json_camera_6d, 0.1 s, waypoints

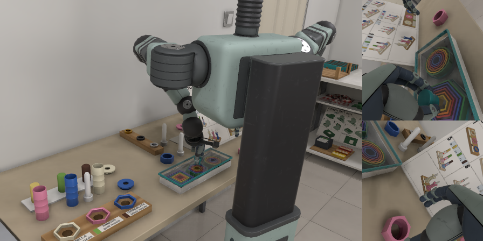R 272 66 1449, -7 92 38, -88 -24 42, 72, tips 13 -3 104, 20 81 105, 5 82 105, -9 33 55. L 63 146 1300, -6 91 40, -25 38 -89, 17, tips 13 -22 104, 20 -50 105, 6 -51 105, -8 -36 47. Base. Camera 681, 5 -93 -38
{"right": {"position": [0.272, 0.066, 1.449], "rotation": [-0.478, 0.300, -0.826, -0.876, -0.236, 0.421], "gripper": 0.072, "thumb": [0.013, -0.003, 0.104], "index": [0.020, 0.081, 0.105], "middle": [0.005, 0.082, 0.105], "ring": [-0.009, 0.033, 0.055]}, "left": {"position": [0.063, 0.146, 1.300], "rotation": [0.968, 0.149, -0.204, -0.246, 0.378, -0.892], "gripper": 0.017, "thumb": [0.013, -0.022, 0.104], "index": [0.020, -0.050, 0.105], "middle": [0.006, -0.051, 0.105], "ring": [-0.008, -0.036, 0.047]}, "base": [0.000, 0.000, 0.000]}

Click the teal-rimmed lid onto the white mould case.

{"right": {"position": [0.273, 0.066, 1.449], "rotation": [-0.465, 0.305, -0.831, -0.883, -0.230, 0.409], "gripper": 0.072, "thumb": [0.012, -0.003, 0.104], "index": [0.020, 0.081, 0.105], "middle": [0.005, 0.082, 0.105], "ring": [-0.009, 0.034, 0.055]}, "left": {"position": [0.064, 0.149, 1.302], "rotation": [0.966, 0.155, -0.205, -0.250, 0.379, -0.891], "gripper": 0.002, "thumb": [0.014, -0.031, 0.102], "index": [0.019, -0.045, 0.104], "middle": [0.005, -0.046, 0.103], "ring": [-0.008, -0.035, 0.048]}, "base": [0.000, 0.000, 0.000]}
